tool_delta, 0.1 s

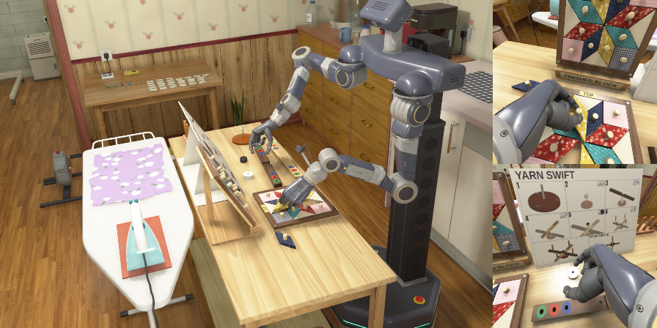R -5 888 1793, -13 82 -56, -97 0 22, 31, tips 15 15 124, 15 78 125, 6 43 74, -10 40 66, -22 39 59. L 73 954 1504, -35 80 49, 69 -13 71, 2, tips 15 -33 124, 16 -56 125, 6 -45 63, -10 -43 56, -22 -41 51. Base. Camera 1010, -3 47 88, 100 7 0

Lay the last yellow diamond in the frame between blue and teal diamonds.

R500500500500500500501t500500500m500500499r500500499l500500499 L497496504499499500498t501486496i502514495m500500500r500501500l501501501
